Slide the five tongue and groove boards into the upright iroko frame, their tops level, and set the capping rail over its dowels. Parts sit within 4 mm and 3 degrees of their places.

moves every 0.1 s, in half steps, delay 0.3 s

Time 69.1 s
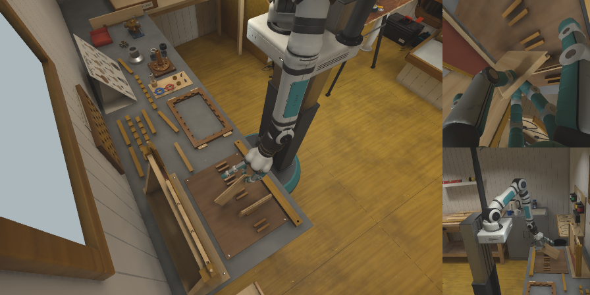C557 R520705348461589477552501414008t500486647i590471645m506509647r493509646l404469642e547550385

R495462489503510497500
R492456486503512494500i499500501l504501502
R489452483503514492500
R485450479503516492500
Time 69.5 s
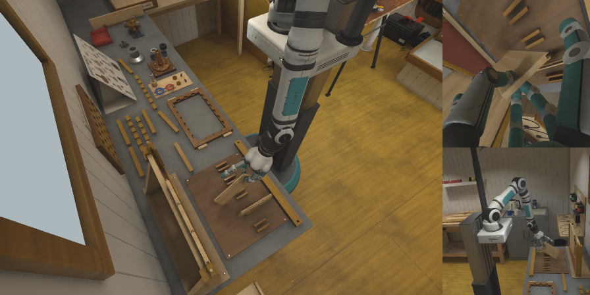C557 R519702347462590479550500413006t500487646i590471644m505509646r494509646l405469643e547547387

R483450477503516492500m487476481l502501501
R481448477503518492500
R476446478503520489500
R469440474503522486500
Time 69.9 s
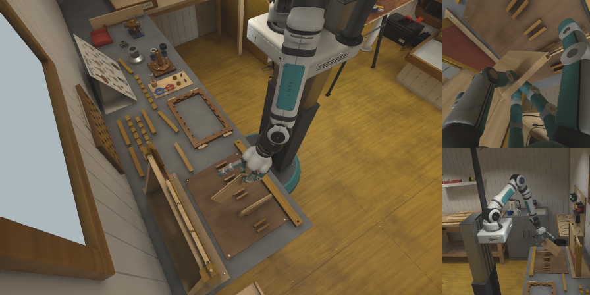C557 R516691342465593485539500408006t500487646i589471645m505509646r494509646l409470644e545539393

R458434471505526485500
R451428469505530482500
R445428472502532479500
R440430478502532479500m488476481r513477481l501500500
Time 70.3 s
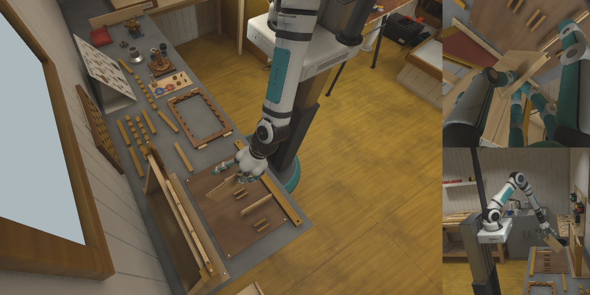C557 R512681337471595491527499404006t500487646i589471645m505509646r494509646l410471645e542536396

R438434485500532480500
R438436490498532480500
R439436495498534480500
R441438502498534480500
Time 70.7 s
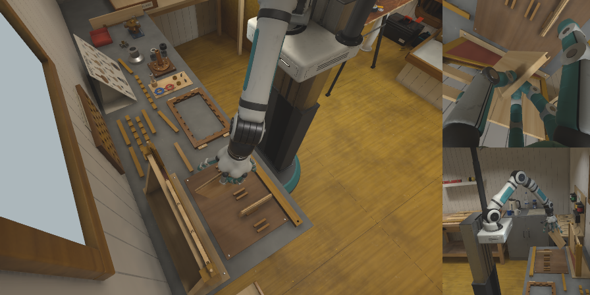C557 R498665330486599500501500400006t500487646i589471645m505508646r494509646l411471645e532533401

R442440509496532482500
R443442516493532481500
R446442522493532481500
R447442526493532481500
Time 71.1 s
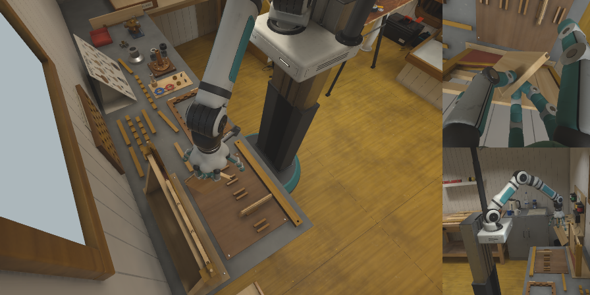C557 R486652329501600499476500403006t500487646i589471645m505508646r494509646l411471645e525533405

R447444529490532481500
R447446532489532483500
R447444534489532483500
R448442536488532484500t500531476m489475481r512477481
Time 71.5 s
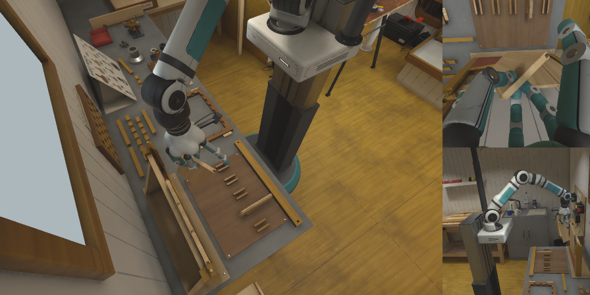C557 R474640332514599492453500412006t500487646i589471645m505508646r494508646l411471645e518531412

R450442537486532486500
R447442537486532486500
R441444534486532486500
R439456526485530487500
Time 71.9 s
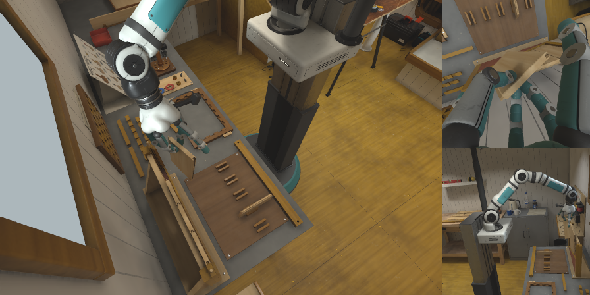C557 R463628339523595479433499425006t500487646i589471645m505508646r494508646l411471645e514527421

R442472515486526491500
R449488508490518493500
R462496504493512496500
R473500501494506497500
